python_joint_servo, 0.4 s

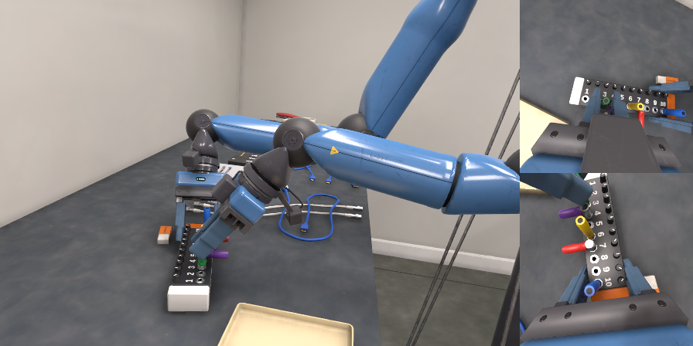R joints 28 17 79 31 -99 88, 528 -321 29, 19 48 -86, 93 -36 0, 60. L joints -46 26 71 -17 -62 28, 560 -202 77, 59 -23 -78, -36 -93 0, 23. Torso joints 692. Camera 733 334 375, -43 -85 -30, -90 43 6
right.servo_j([0.481, 0.301, 1.378, 0.543, -1.720, 1.533])
right.gripper.move(0.060)
left.servo_j([-0.805, 0.450, 1.245, -0.302, -1.085, 0.495])
left.gripper.move(0.023)
torso.move(0.692)

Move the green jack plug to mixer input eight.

right.servo_j([0.471, 0.295, 1.318, 0.545, -1.659, 1.508])
right.gripper.move(0.048)
left.servo_j([-0.803, 0.460, 1.224, -0.302, -1.074, 0.496])
left.gripper.move(0.000)
torso.move(0.690)
